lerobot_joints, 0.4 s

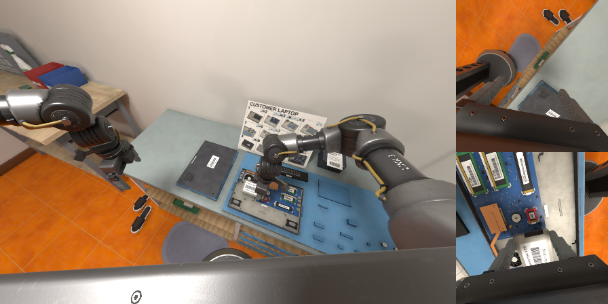R joints 75 24 -109 105 -69 -20 105, 426 -173 904, 0 0 -100, -90 43 0, 69. L joints 106 51 -115 121 -74 2 69, 440 340 1089, 0 0 -100, 100 0 0, 110. Torso joints 891. Base. Camera 126 -4 1581, 62 -3 -78, -5 -100 0
{"right_j1.pos": 74.9, "right_j2.pos": 24.4, "right_j3.pos": -109.1, "right_j4.pos": 105.2, "right_j5.pos": -68.8, "right_j6.pos": -19.7, "right_j7.pos": 104.7, "right_grip.pos": 63, "left_j1.pos": 105.9, "left_j2.pos": 50.8, "left_j3.pos": -114.7, "left_j4.pos": 121.4, "left_j5.pos": -74.4, "left_j6.pos": 2.2, "left_j7.pos": 68.7, "left_grip.pos": 100, "t1.pos": 891.4, "forward.pos": 0.0, "left.pos": 0.0, "turn_left.pos": 0.0}

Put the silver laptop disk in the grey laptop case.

{"right_j1.pos": 73.6, "right_j2.pos": 20.2, "right_j3.pos": -108.5, "right_j4.pos": 100.1, "right_j5.pos": -68.2, "right_j6.pos": -19.3, "right_j7.pos": 103.5, "right_grip.pos": 55, "left_j1.pos": 105.9, "left_j2.pos": 50.8, "left_j3.pos": -114.7, "left_j4.pos": 121.4, "left_j5.pos": -74.4, "left_j6.pos": 2.2, "left_j7.pos": 68.7, "left_grip.pos": 100, "t1.pos": 891.4, "forward.pos": 0.0, "left.pos": -0.1, "turn_left.pos": 0.0}
